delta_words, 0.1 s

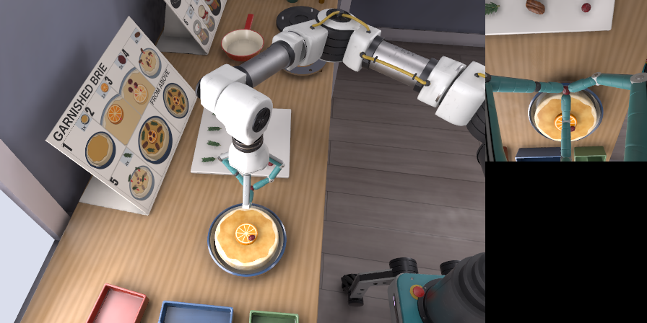R -14 786 464, 1 100 0, 79 -1 -61, 10, tips 0 -11 166, 10 5 167, -10 6 167. Camera 841, -4 81 58, 100 5 0

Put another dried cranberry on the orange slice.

R left 22 near 79 ccw 2 tipleft 1 close 10t500502499i496498498m504498498
